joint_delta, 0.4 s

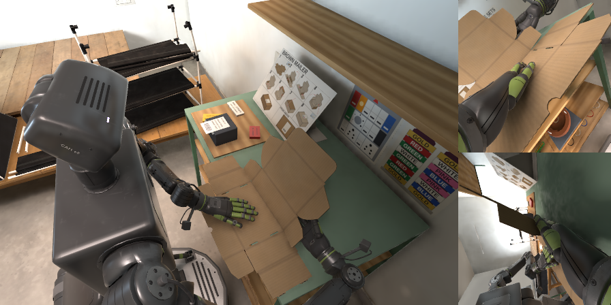R joints 39 28 -40 57 137 -89 35, 463 -101 905, -57 69 45, 45 72 -53, 29, tips 56 103 75, 26 141 100, 5 153 102, -17 145 97, -40 127 79. L joints 7 37 -66 130 -21 -62 55, 307 34 736, 26 -13 -96, -86 42 -29, 31, tips 56 -104 74, 29 -144 93, 4 -156 98, -18 -147 95, -40 -123 85. Torso joints 377. Base. Camera 139 -376 1611, 26 62 -74, 92 -40 -1

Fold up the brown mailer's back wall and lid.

R528474485455465399338499t499501499i500502496m500500500r500500500l500494508 L516498497492547486483485t500500500i498502505m504512513r501506507 B500500500
